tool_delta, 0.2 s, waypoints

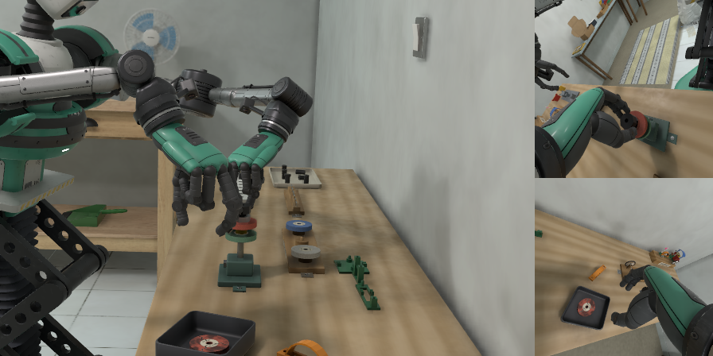R -77 285 997, 0 100 0, 88 0 -48, 53, tips 14 13 125, 24 80 126, 6 81 126, -10 40 66, -22 38 59. L -32 346 1333, -1 100 -1, 69 1 72, 28, tips 21 -23 124, 24 -68 126, 5 -66 125, -10 -43 56, -22 -42 51. Base. Camera 1282, 1 22 98, 100 -4 0

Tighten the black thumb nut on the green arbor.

R500500499500500500501t500500500i500500500m500500500r500501498l500500500 L503503485500500501522t496511500i500487499m501485500r500502504l500501503 B500500500
